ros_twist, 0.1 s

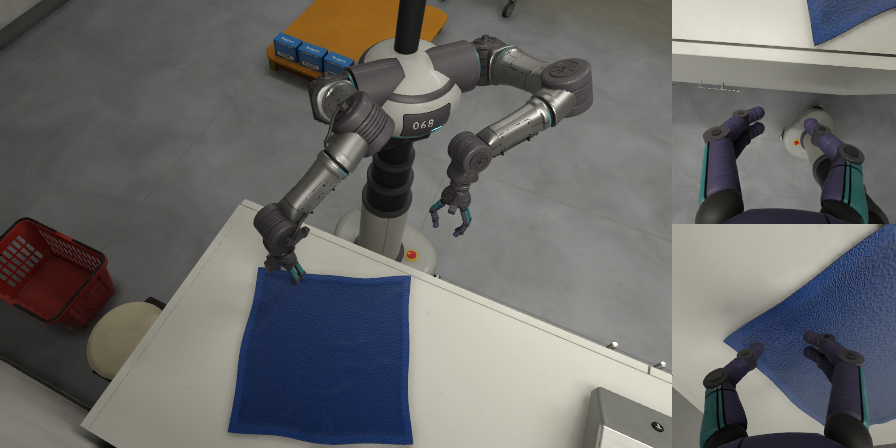R 309 -379 48, 1 0 -100, 82 57 1, 32, tips 0 -22 96, 8 21 97, -8 21 97. L 334 -42 82, 29 -20 -94, -70 -71 -7, 32, tips 0 22 96, 8 -21 97, -8 -21 97. Camera 735 -425 884, -51 18 -84, 33 94 0

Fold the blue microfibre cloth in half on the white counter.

right_twist: {linear: {x: -0.023, y: -0.026, z: 0.005}, angular: {x: 0.00, y: -0.01, z: -0.72}}
right_gripper: {position: 0.032}
right_thumb: {thumb_x: 0.000, thumb_y: 0.000, thumb_z: 0.000}
right_index: {index_x: 0.000, index_y: 0.000, index_z: 0.000}
right_middle: {middle_x: 0.000, middle_y: 0.000, middle_z: 0.000}
left_twist: {linear: {x: 0.025, y: -0.067, z: 0.002}, angular: {x: -0.05, y: -0.07, z: -0.23}}
left_gripper: {position: 0.033}
left_thumb: {thumb_x: 0.000, thumb_y: 0.000, thumb_z: 0.000}
left_index: {index_x: 0.000, index_y: 0.000, index_z: 0.000}
left_middle: {middle_x: 0.000, middle_y: 0.000, middle_z: 0.000}
